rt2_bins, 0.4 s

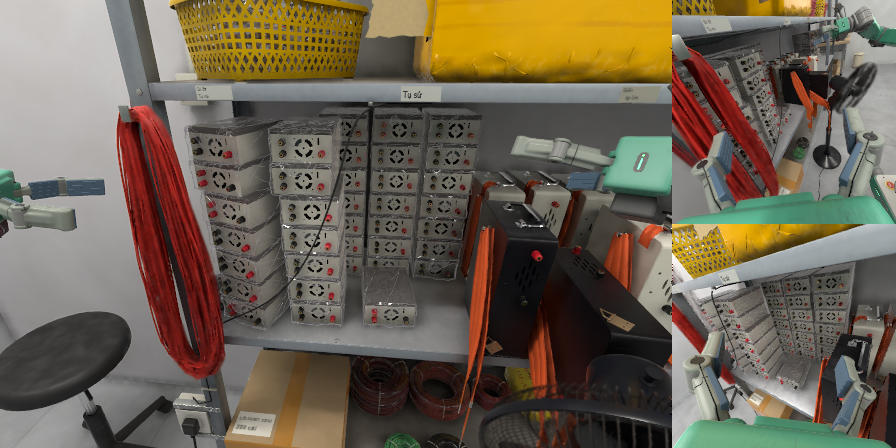R 470 -378 407, 96 24 -15, 16 -89 -42, 116. L 576 181 370, 14 -98 -18, -99 -15 5, 116. Base. Camera 133 -25 517, 88 -21 -42, -23 -97 0

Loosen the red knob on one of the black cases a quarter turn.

0 128 129 128 128 128 128 0 128 129 128 128 128 128 0 133 122 136
